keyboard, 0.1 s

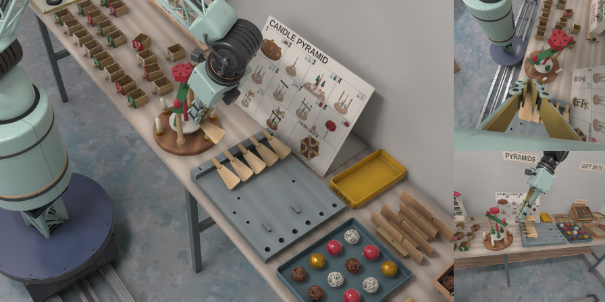R -80 1073 1065, -29 91 31, 73 0 68, 10. Base. Camera 1281, -1 75 66, 100 1 0

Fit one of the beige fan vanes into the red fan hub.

> a3 r17 w20 q1 x10
